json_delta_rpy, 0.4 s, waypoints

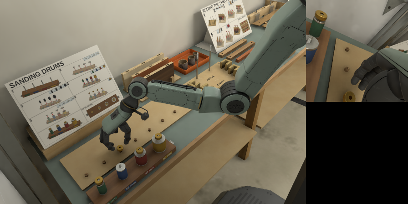R 510 425 61, 0 0 -100, 43 91 0, 40, tips 20 27 149, 31 86 150, 8 86 150, -13 49 80. Base. Camera -126 736 815, 60 -49 -63, -68 -72 -9

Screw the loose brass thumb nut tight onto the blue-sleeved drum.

{"arm": {"position": {"x": -0.3, "y": -0.8, "z": -23.5}, "grip": 0.27, "thumb": {"thumb_x": 0.1, "thumb_y": 5.6, "thumb_z": -0.2}, "index": {"index_x": 0.0, "index_y": -4.4, "index_z": -0.3}, "middle": {"middle_x": 0.0, "middle_y": -4.4, "middle_z": -0.2}, "ring": {"ring_x": 0.0, "ring_y": -1.0, "ring_z": 0.0}}}
